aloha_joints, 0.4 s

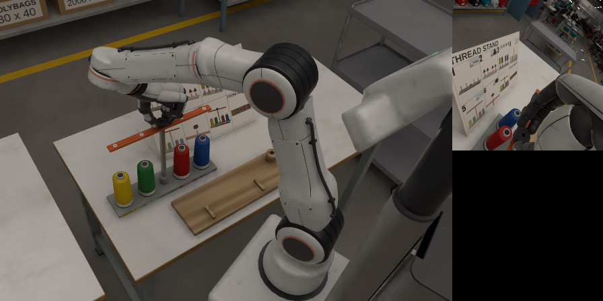R joints -4 16 101 -66 94 92, 570 -106 1063, 0 -4 -100, -23 -97 4, 21, tips 21 43 177, 33 86 178, 9 86 177, -15 61 79, -31 60 72. Torso joints 552. Base. Camera -16 523 1890, 34 -58 -74, -81 -58 8
[-0.072, 0.280, 1.762, -1.156, 1.645, 1.606, 0.16, 0.021, 0.043, 0.177, 0.033, 0.086, 0.178, 0.009, 0.086, 0.177, -0.015, 0.061, 0.079, -0.031, 0.060, 0.072, 0.552, 0.000, 0.000, 0.000]

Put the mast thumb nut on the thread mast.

[0.006, 0.522, 1.417, -1.180, 2.185, 1.735, 0.05, 0.022, 0.061, 0.172, 0.032, 0.076, 0.175, 0.009, 0.080, 0.175, -0.015, 0.062, 0.079, -0.031, 0.060, 0.072, 0.552, 0.000, 0.000, 0.000]
